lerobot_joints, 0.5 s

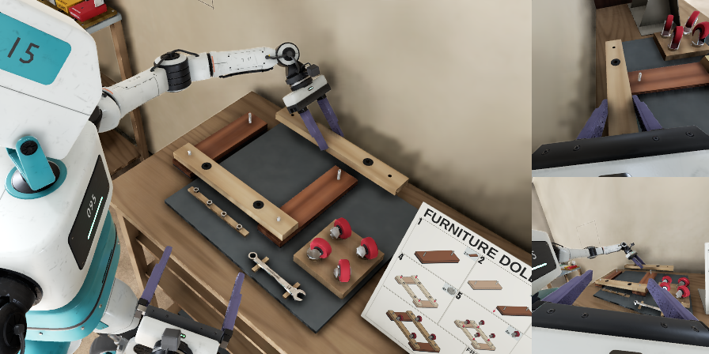R joints 11 57 -8 133 -55 47 -33, 353 -68 255, 15 99 -7, 94 -16 -30, 128. L joints 68 61 -59 50 -68 69 -63, 622 481 80, 51 -45 -73, -67 -74 0, 55. Torso joints 297. Base. Camera 485 -612 1076, -2 69 -73, 100 4 1
{"right_j1.pos": 10.6, "right_j2.pos": 56.6, "right_j3.pos": -8.0, "right_j4.pos": 132.8, "right_j5.pos": -55.2, "right_j6.pos": 46.8, "right_j7.pos": -33.1, "right_grip.pos": 100, "left_j1.pos": 67.6, "left_j2.pos": 61.4, "left_j3.pos": -59.4, "left_j4.pos": 50.2, "left_j5.pos": -67.8, "left_j6.pos": 68.7, "left_j7.pos": -63.0, "left_grip.pos": 43, "t1.pos": 297.1, "forward.pos": 0.0, "left.pos": 0.0, "turn_left.pos": 0.0}

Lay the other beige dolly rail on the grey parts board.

{"right_j1.pos": 10.5, "right_j2.pos": 56.5, "right_j3.pos": -7.9, "right_j4.pos": 132.8, "right_j5.pos": -55.2, "right_j6.pos": 46.8, "right_j7.pos": -33.1, "right_grip.pos": 100, "left_j1.pos": 56.8, "left_j2.pos": 83.2, "left_j3.pos": -56.4, "left_j4.pos": 72.6, "left_j5.pos": -54.8, "left_j6.pos": 65.4, "left_j7.pos": -63.3, "left_grip.pos": 37, "t1.pos": 297.2, "forward.pos": 0.0, "left.pos": 0.0, "turn_left.pos": 0.0}
